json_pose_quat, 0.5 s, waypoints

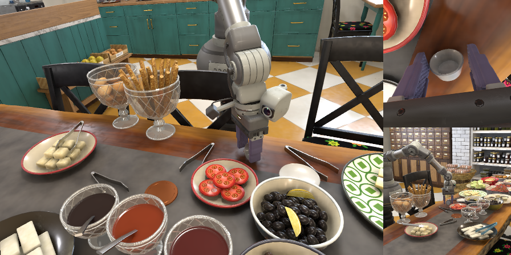R 592 162 26, -2 3 -100, -80 -60 0, 54. Camera 1101 221 427, -78 -33 -54, -34 94 -8
{"arm": {"position": [0.592, 0.162, 0.026], "rotation": [0.009, -0.895, 0.446, 0.017], "gripper": 0.054}}

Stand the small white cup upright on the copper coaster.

{"arm": {"position": [0.592, 0.163, 0.027], "rotation": [0.009, -0.895, 0.445, 0.017], "gripper": 0.046}}
